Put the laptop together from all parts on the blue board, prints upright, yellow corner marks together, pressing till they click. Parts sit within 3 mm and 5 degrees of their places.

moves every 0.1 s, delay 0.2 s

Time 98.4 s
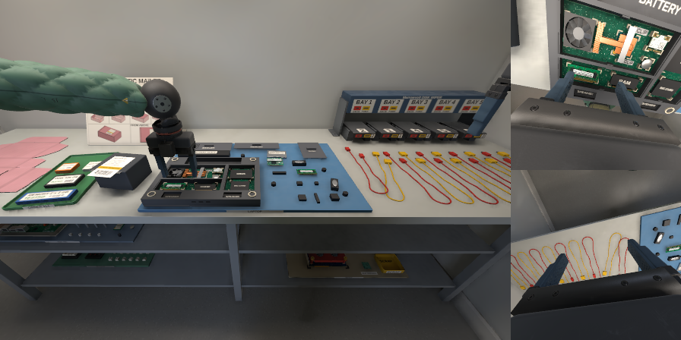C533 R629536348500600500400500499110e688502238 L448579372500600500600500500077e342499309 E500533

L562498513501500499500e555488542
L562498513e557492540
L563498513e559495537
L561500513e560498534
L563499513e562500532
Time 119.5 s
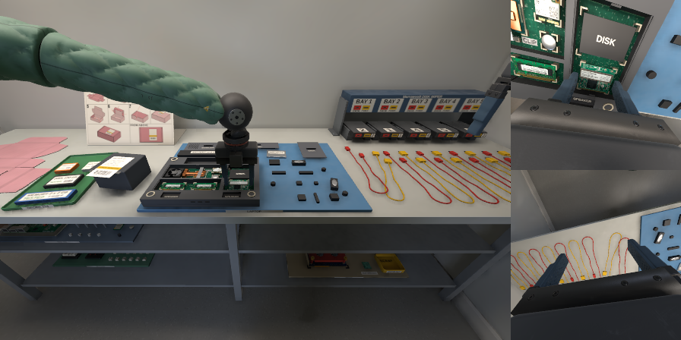C533 R628536347500600500400500499110e687502238 L488587370500600500600500500063e374491334 E500533

hold
hold
hold
hold
L499499499
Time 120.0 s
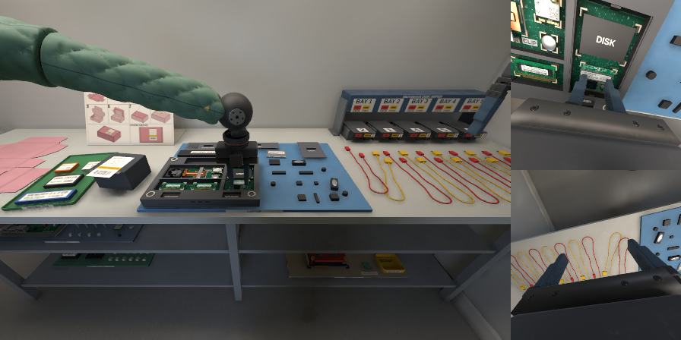C533 R628536347500600500400500499110e687502238 L488587370500600500600500500032e374491334 E500533

L499503499
L499508499
L499510499
L499514499
L499516499
L499517499
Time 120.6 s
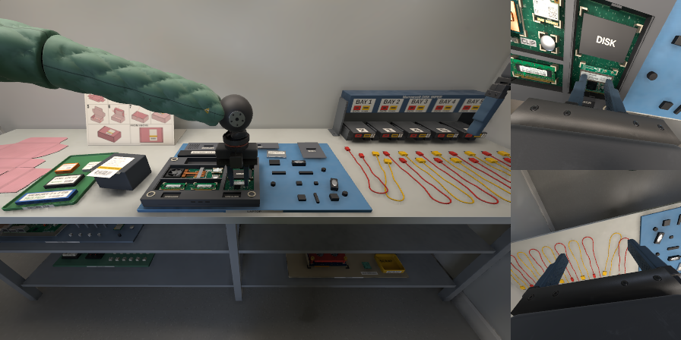C533 R628536347500600500400500499110e687502238 L488588371500600500600500500032e374492335 E500533

hold
L499516499
L499510499e504503504
L499503499
L499502499
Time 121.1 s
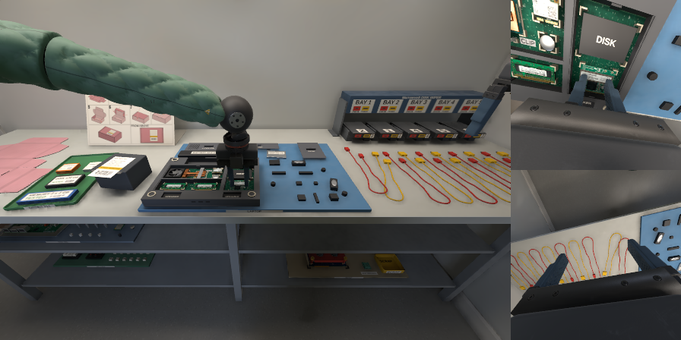C533 R628537348500600500400500499110e687502239 L488588371500600501600500500032e374492336 E500533

hold
L499502499
hold
L499501499
L499499499
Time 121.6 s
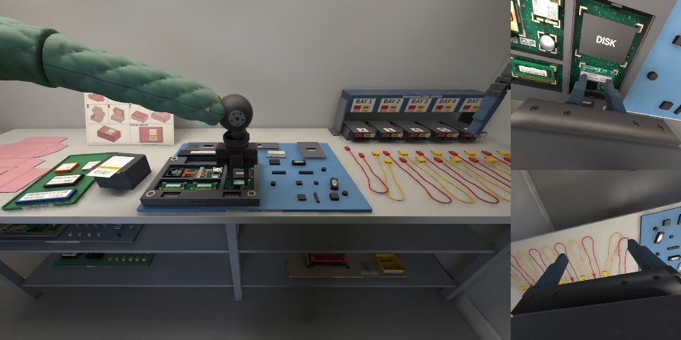C533 R628536348500600500400500499110e687502238 L488588371500600500600500500032e374491334 E500533

L499495499
L499487499
L500481500501501500528
L503481505501505500500
L509485513500512500500
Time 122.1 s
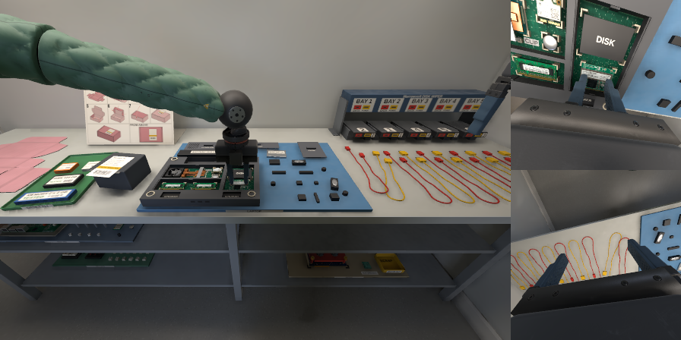C533 R628536347500600500400500499110e687502237 L488584370500600500600500500032e374490333 E500533

L519490526499523500500e522509519
L526493539500533500500e530516527
L530496543500537500500e535520530
L531497544500539499500e536522529
L530498543501538499500
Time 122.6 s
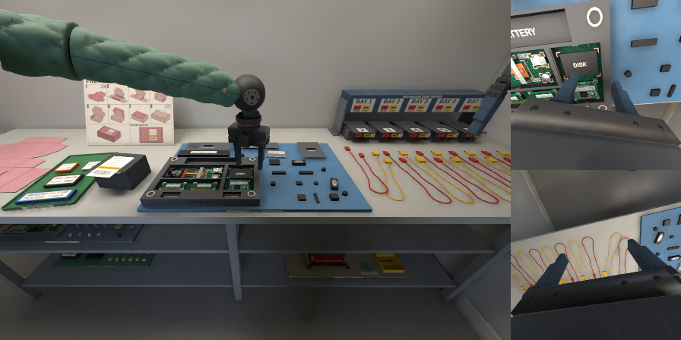C533 R628536347500600500400500499110e687502238 L498578384500600500592500461060e381492339 E500533

L530498544501539499500
L530499543501538500500
L530501543501538500500e543524523
L530502544501538499500e546524522
L528503542501536499500
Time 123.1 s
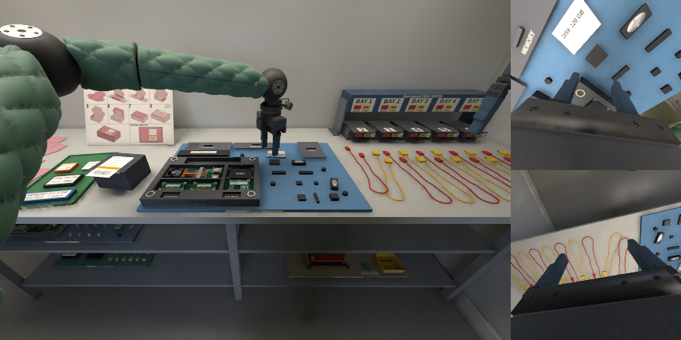C533 R628536347500600500400500499110e687502237 L515578409500600499543499410060e400504352 E500533

L521506531501527500500
L512509518501517500500
L505509508501508499500
L500509501
L499507499
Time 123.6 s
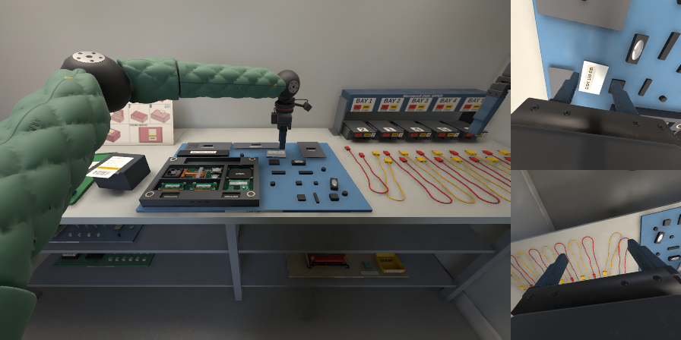C533 R628536347500600500400500499110e687502237 L526582425500600499493499400060e417514360 E500533

L499504499
hold
hold
hold
hold
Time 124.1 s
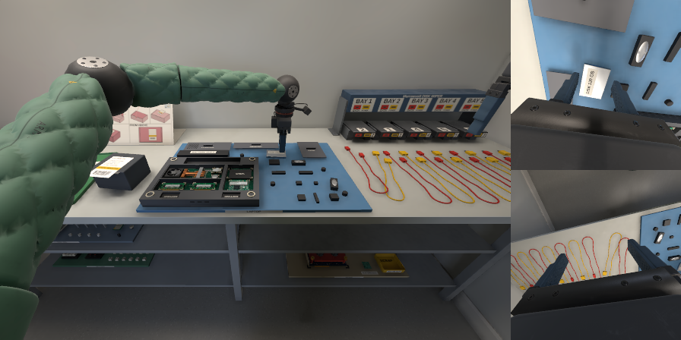C533 R628536347500600500400500499110e687502237 L526585426500600500493500400060e417516361 E500533

L498505499
L498512499500501500500
L498515499
L499513499
L499508499
L499503498
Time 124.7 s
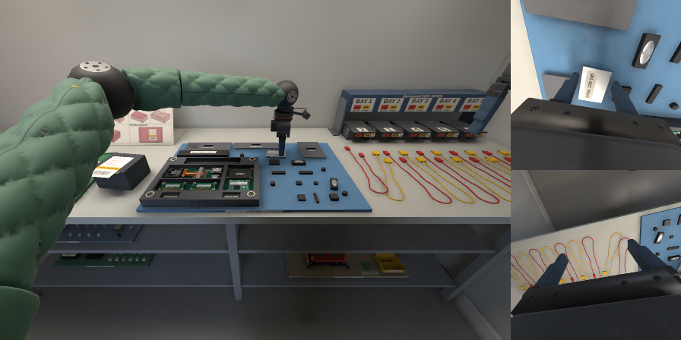C533 R628536347500600500400500499110e687502237 L526590426500600500492500400060e417518362 E500533

hold
L499499499
L499499499500500500460
L499499499500500500460
L499498499500500500460
L499498499500500500460
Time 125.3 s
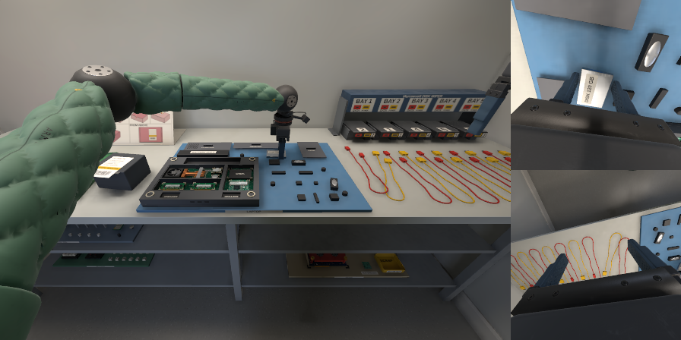C533 R628536347500600500400500499110e687502237 L526593426500600500492500400060e417520362 E500533

L499498499500500500490
L499498499501500500490
L499498499501500500490
hold
hold
